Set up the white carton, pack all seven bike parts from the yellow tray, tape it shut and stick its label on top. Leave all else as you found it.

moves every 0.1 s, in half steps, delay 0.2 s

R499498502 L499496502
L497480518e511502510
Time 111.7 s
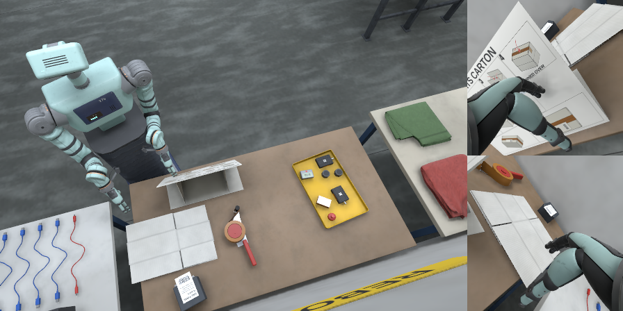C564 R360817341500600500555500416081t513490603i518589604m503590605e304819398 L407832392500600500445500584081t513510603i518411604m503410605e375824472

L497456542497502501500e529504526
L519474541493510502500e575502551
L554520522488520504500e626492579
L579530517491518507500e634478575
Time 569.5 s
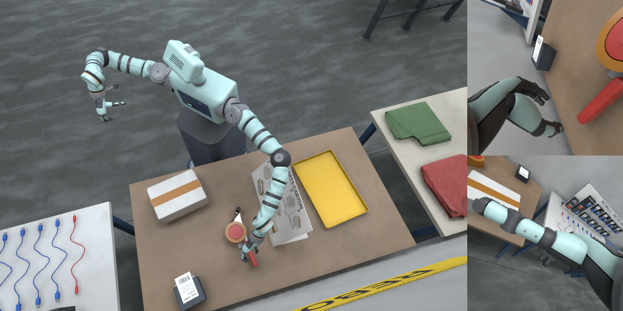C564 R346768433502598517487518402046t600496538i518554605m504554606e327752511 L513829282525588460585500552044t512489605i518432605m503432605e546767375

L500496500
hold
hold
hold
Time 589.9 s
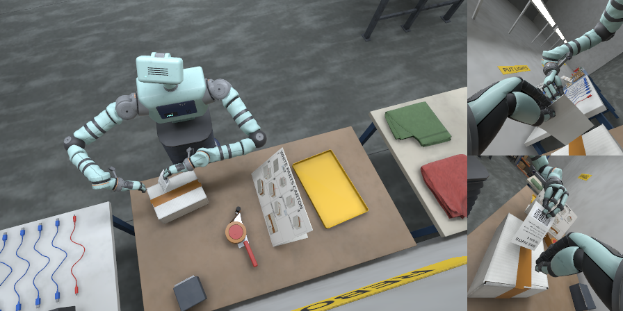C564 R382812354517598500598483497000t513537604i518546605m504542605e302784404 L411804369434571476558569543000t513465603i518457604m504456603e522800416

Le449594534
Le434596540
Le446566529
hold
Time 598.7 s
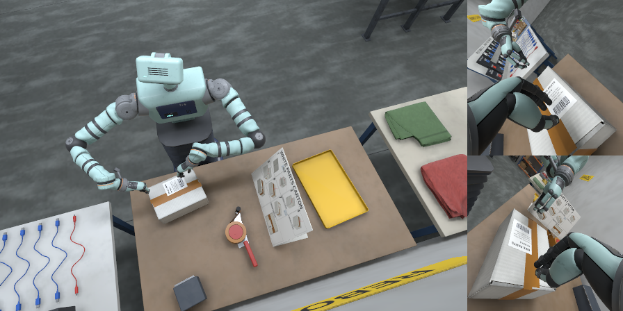C564 R384821359518598495598482503000t510531602i519538604m503541605e300788408 L430821381502600494591500541016t513475604i518446605m503447605e520791411

R502518558476474495500t504519491i498489494m501493496e485528539 L468522552473510488500t500496500m500505500
R503518556478474496500t503509496i500496498m500496498 L469524550473510488500t500496500i500505500m500505500
R504522553478476496500t502502499i502501501m499498499 L473532545478510490500t500496500i500505500m500505500
R503528550478476496500t501494501i503506502m499501500 L478544537483508494500t500496500i500505500m500505500
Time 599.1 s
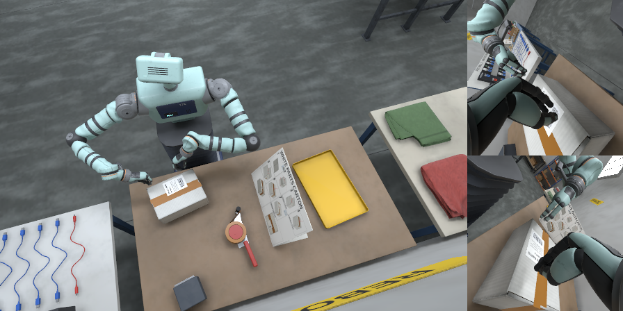C564 R384825371524595481595481525000t509537600i516534602m504541605e296793417 L423826392511596473594499534006t513471604i518451605m503453605e513795408

R502546539484482496500t502493502i504506503 L487560525491504497500t499496500i500505500
R502570524494492498500 L495570513t499495500i500504500
R503580510 L502568501t500499499i500502499
R504574500t502511496i499493497m501496498 L507560494t501493498i499506498m500503499
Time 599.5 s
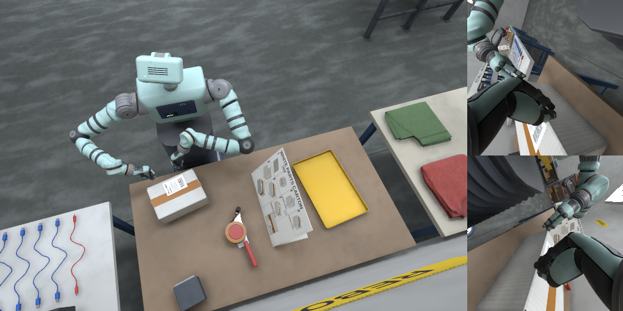C564 R384836379530592474590482539000t510531602i519539605m503542605e296802425 L419839397513593465595498531000t513466605i518456606m503458605e509806412

R507560492499500502500t504524489i498484492m501492495 L508550490t501487495i499510496m500505498
R508544490t505528485i496482489m501490494 L507538492
R505528493t504517492i498489494m501493496 L506522496t501496499i500501500m500500499
R503510499t503508496i501495497m501495498 L503508499t501498499i500499500m500499500
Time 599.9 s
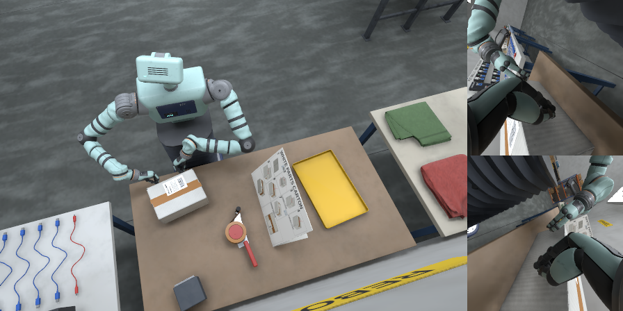C564 R386851377530592474590482539000t510538600i517534602m502540604e300811427 L420851395513593466595498531000t511465604i518461604m503460605e510812416

Rt502501499i502501501m500498499 L502500501i500499500
Rt502493502i504506503m501501501 L501496503498500499500t501496499m501501500
Rt502493502i505506503
hold
